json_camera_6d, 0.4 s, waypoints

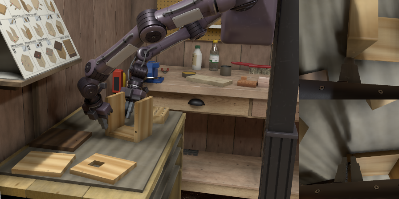R -100 71 1789, -25 95 -16, 86 15 -49, 6. L -183 107 1653, 23 73 64, 86 15 -48, 0. Base. Camera 595, 2 -97 -26
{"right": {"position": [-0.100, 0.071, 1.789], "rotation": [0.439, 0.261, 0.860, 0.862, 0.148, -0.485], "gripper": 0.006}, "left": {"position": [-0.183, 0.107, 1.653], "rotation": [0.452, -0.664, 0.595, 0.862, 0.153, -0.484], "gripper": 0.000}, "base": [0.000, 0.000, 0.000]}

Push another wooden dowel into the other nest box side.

{"right": {"position": [-0.107, 0.075, 1.778], "rotation": [0.437, 0.264, 0.860, 0.862, 0.148, -0.484], "gripper": 0.000}, "left": {"position": [-0.179, 0.105, 1.659], "rotation": [0.449, -0.671, 0.590, 0.862, 0.150, -0.485], "gripper": 0.000}, "base": [0.000, 0.000, 0.000]}
